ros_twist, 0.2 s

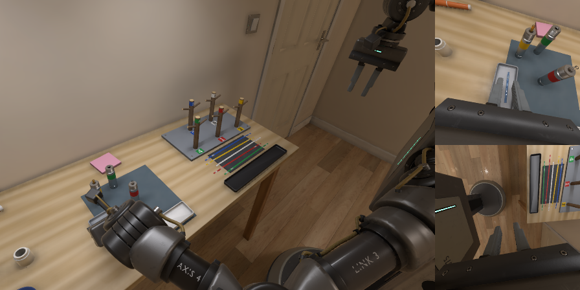R 314 37 396, 0 0 -100, 99 13 0, 26. L 601 662 57, 67 2 -74, 3 -100 0, 20. Camera 195 756 636, 49 -60 -63, -71 -70 12

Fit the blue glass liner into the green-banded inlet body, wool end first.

right_twist: {linear: {x: 0.000, y: 0.000, z: 0.000}, angular: {x: 0.00, y: 0.00, z: 0.00}}
right_gripper: {position: 0.026}
left_twist: {linear: {x: 0.001, y: -0.012, z: -0.057}, angular: {x: -0.03, y: -0.03, z: 0.18}}
left_gripper: {position: 0.014}
